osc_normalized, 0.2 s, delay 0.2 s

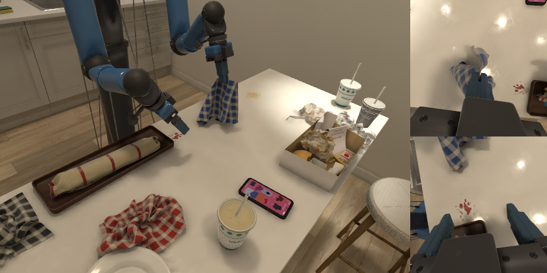R 511 -150 1028, 7 57 -82, 99 -11 1, 94. L 521 78 1121, 39 -2 -92, -5 -100 1, 2. Base. Camera 1043 -650 1560, -49 61 -63, 73 67 9

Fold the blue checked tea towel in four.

[-0.020, 0.014, 0.004, 0.140, -0.004, 0.023, -1.00, 0.000, 0.000, 0.000, 0.000, 0.000, 0.000, 0.92, 0.000, 0.000, 0.000]
